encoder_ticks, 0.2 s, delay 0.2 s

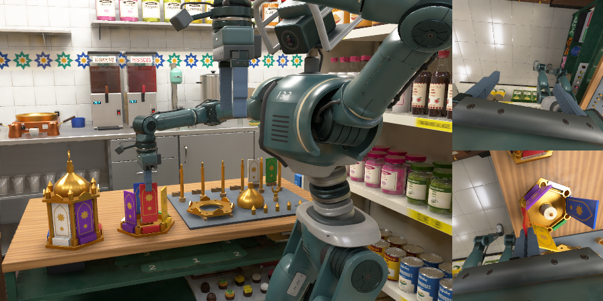R joints 74 59 -80 98 82 -88 28, 465 -312 165, -1 0 -100, 20 -98 0, 3. L joints 9 125 19 109 133 -102 27, 305 359 484, 0 0 -100, 0 -100 0, 110. Torso joints 439. Base. Camera 429 1016 538, -17 -97 -19, -99 17 -1
2891,2719,1138,3168,2977,1048,2362,3,2150,3467,2267,3293,3562,889,2360,110,439,0,0,2048

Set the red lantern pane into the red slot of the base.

2875,2714,1132,3163,2961,1064,2363,0,2150,3467,2267,3293,3562,889,2360,110,439,0,0,2048
